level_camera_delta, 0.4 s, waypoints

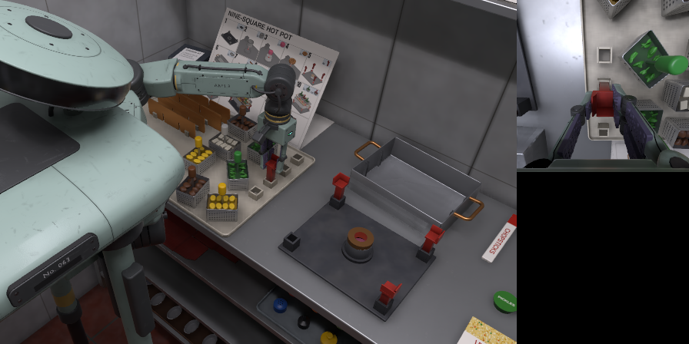R 75 867 1011, 0 100 1, -78 -1 63, 29. Base. Camera 945, 3 66 75, 100 -4 0

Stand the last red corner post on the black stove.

R502445485500523500492 B500500500
